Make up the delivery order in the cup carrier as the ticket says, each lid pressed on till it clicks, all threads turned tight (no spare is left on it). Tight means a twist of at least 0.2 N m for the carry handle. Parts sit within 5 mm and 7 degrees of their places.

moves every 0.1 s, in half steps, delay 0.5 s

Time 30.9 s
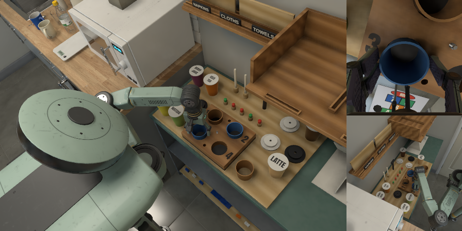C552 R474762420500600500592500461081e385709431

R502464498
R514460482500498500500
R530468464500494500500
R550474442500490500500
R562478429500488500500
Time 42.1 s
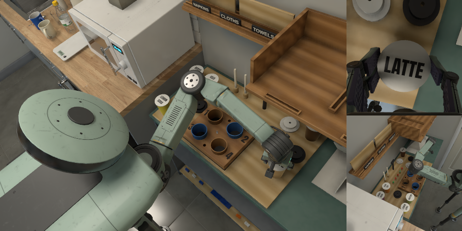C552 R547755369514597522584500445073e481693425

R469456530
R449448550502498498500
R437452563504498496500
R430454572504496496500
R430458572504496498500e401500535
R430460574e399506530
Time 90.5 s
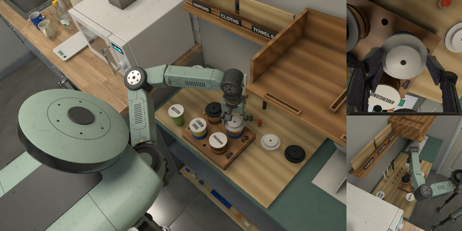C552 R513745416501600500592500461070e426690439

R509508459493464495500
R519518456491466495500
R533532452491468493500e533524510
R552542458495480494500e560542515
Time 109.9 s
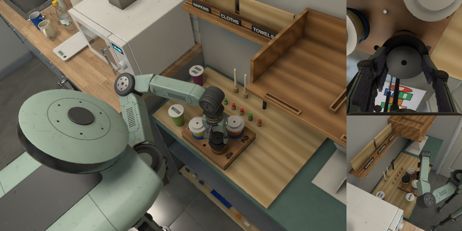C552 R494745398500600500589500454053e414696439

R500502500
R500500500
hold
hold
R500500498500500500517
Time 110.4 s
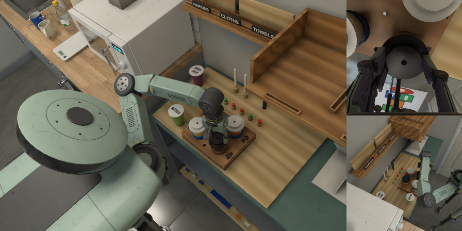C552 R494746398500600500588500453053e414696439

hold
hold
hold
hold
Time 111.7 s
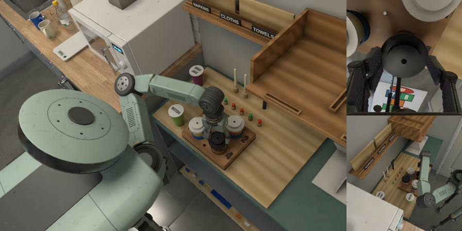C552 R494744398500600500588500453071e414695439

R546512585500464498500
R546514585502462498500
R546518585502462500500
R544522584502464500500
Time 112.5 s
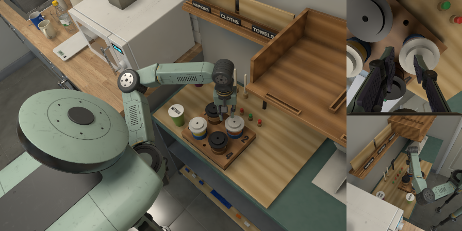C552 R508738423500600499599500488031e420691439

R504558570502468500500
R499558548502476500500
R499550528502486500500
R499534512
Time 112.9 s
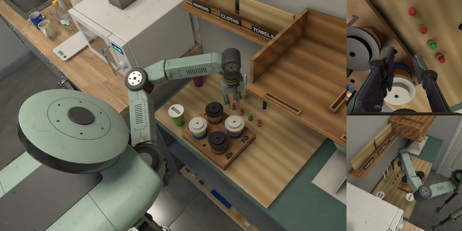C552 R516744440499600499599501514031e426693440

R500518502
hold
hold
hold
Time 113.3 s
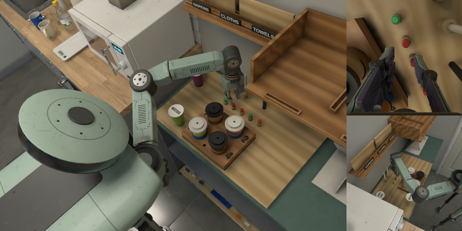C552 R517755454499600499594501535031e428699442

R500518500
R500534502
R498544502
R500540500
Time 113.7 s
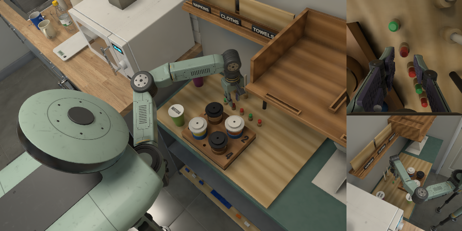C552 R517760455500600500593500537031e428701442

R500526500
R500510500
hold
R500500500500500498481
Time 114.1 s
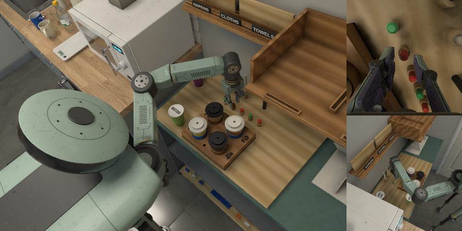C552 R517764456500600500593500537031e428702443

hold
hold
hold
hold
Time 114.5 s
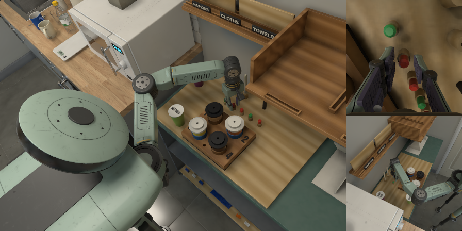C552 R517769455500600500593500537031e428705443

hold
hold
hold
R500486500500500500490
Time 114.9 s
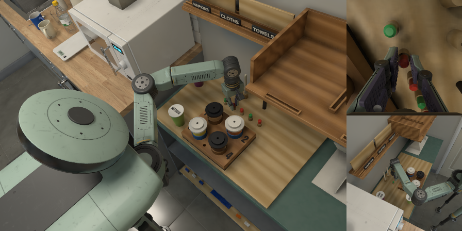C552 R517769456500600500593500537016e427705443

R498468500
R491440493500504500500
R482422484500510500500
R473410475500518500500
R464410466500524500500
R451414457500530502500
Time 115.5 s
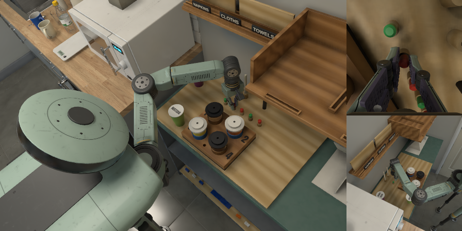C552 R517768455501600500593500537015e427705443

R440422450500534502500
R434438449498534502500
R432456449498534502500
R445480458498526502500
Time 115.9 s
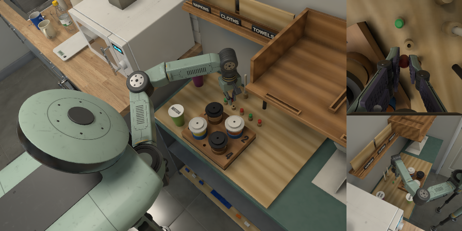C552 R514753453501600500595499531014e424698441

R465502472498516502500
R485514488498508502500
R494518497
R500512500
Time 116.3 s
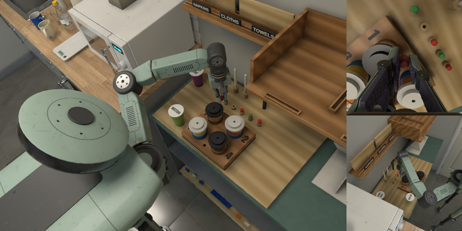C552 R502737443501600501600499509014e413691437

hold
hold
hold
R500508500
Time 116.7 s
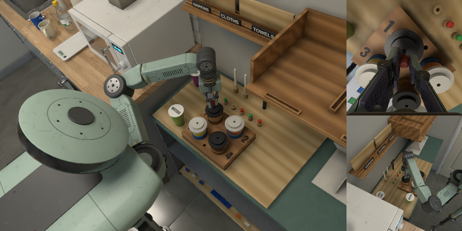C552 R494736437500600501600500495014e405692436

R502516502
R502522502
R502522500
R500520500e496504500
R500516500e496504500
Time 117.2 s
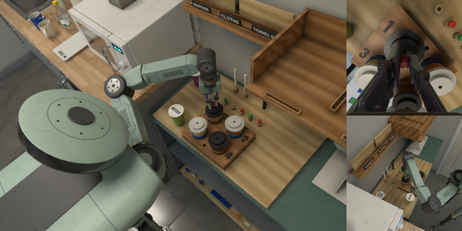C552 R494737437500600500600500495014e405693436

Re498502500
R500504500
hold
hold
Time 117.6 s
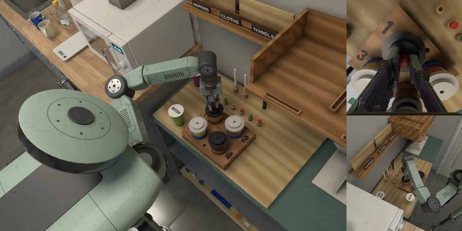C552 R494741437500600500600500495014e405695436

R500504500500500500516
hold
hold
hold
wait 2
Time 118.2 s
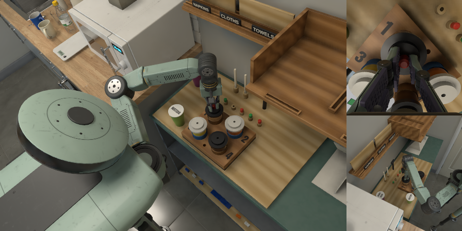C552 R494743437500600500600500495014e405695436

R500492498
R500470498
R501458508500504500500
R502468522500508502500
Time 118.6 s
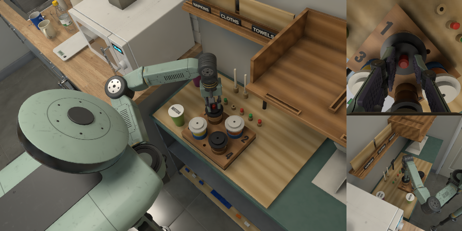C552 R494743437500600500600500495030e405695436

R511492543498514502500
R523518562500518502500
R532536573500516500500
R538550572500514500500
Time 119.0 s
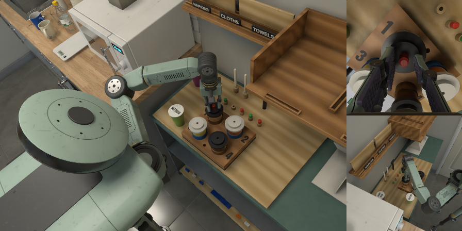C552 R494740437500600500600500495030e405694436

R542562570500510498500
R541568564502506498500
R536564552504504498500
R526556537
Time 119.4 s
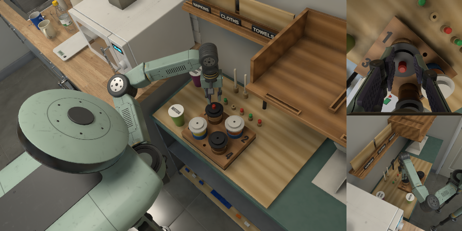C552 R496738445499600500599501486030e409694438

R517546522
R507532509
R502518502
hold
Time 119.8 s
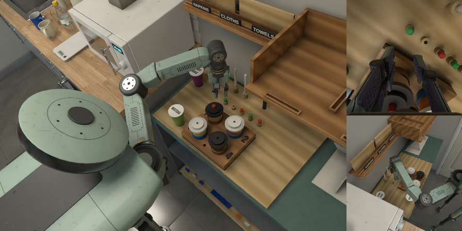C552 R505749459499600499598500479030e418702442

R500502500
hold
hold
R500518500
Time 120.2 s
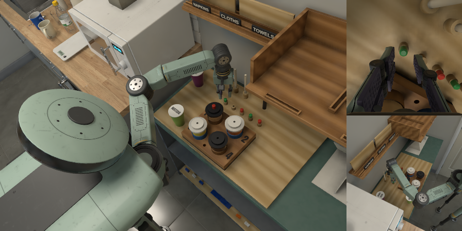C552 R509759465500600500597500478030e421707443

R498534500
R498544500
R498540500
R500526500
hold
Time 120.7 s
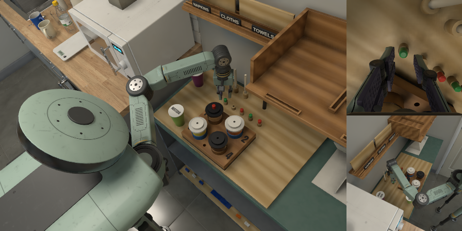C552 R509760465500600500597500478030e421707443

hold
R500498500500502500482
hold
hold
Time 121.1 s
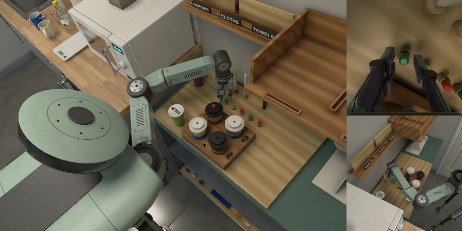C552 R508768465500600500597500478030e420711444

hold
hold
hold
hold
